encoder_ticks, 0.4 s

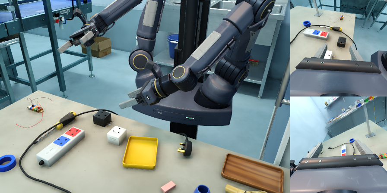R joints 74 -31 -1 136 87 70 82, 311 -395 290, 99 -2 -14, -8 -90 -42, 110. L joints -25 34 4 111 71 34 55, 389 -147 138, 2 -87 -50, -100 0 -4, 74. Torso joints 418. Camera 1098 143 591, -83 -26 -50, -30 95 0
2895,1696,2032,3596,3037,2847,2976,110,1764,2437,2094,3315,2860,2433,2669,74,418

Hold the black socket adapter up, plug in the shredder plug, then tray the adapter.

2895,1697,2032,3596,3037,2848,2976,110,1684,2596,2072,3193,2763,2442,2745,74,418
